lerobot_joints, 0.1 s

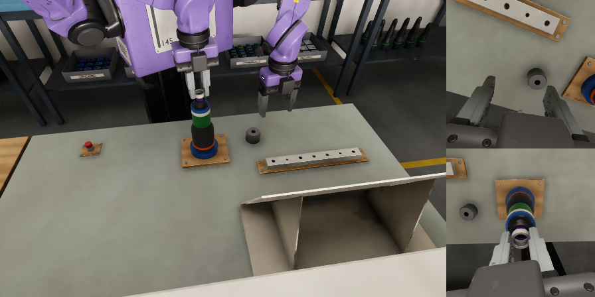R joints 146 29 57 130 -29 -75 112, 327 -71 220, 0 0 -100, -25 -97 0, 25. L joints 147 14 30 121 -28 -50 51, 409 120 137, 0 0 -100, -25 -97 0, 70. Torso joints 734. Base. Camera 838 -314 601, -59 36 -72, 53 85 -2
{"right_j1.pos": 145.9, "right_j2.pos": 28.9, "right_j3.pos": 56.7, "right_j4.pos": 129.8, "right_j5.pos": -29.1, "right_j6.pos": -75.2, "right_j7.pos": 112.2, "right_grip.pos": 27, "left_j1.pos": 147.3, "left_j2.pos": 14.0, "left_j3.pos": 30.1, "left_j4.pos": 120.8, "left_j5.pos": -28.0, "left_j6.pos": -50.1, "left_j7.pos": 51.4, "left_grip.pos": 74, "t1.pos": 734.0, "forward.pos": 0.0, "left.pos": 0.0, "turn_left.pos": 0.0}

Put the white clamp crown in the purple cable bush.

{"right_j1.pos": 145.3, "right_j2.pos": 28.5, "right_j3.pos": 56.1, "right_j4.pos": 130.1, "right_j5.pos": -30.5, "right_j6.pos": -74.0, "right_j7.pos": 112.3, "right_grip.pos": 0, "left_j1.pos": 147.3, "left_j2.pos": 14.0, "left_j3.pos": 30.1, "left_j4.pos": 120.8, "left_j5.pos": -28.0, "left_j6.pos": -50.1, "left_j7.pos": 51.4, "left_grip.pos": 74, "t1.pos": 734.0, "forward.pos": 0.1, "left.pos": 0.0, "turn_left.pos": 0.0}
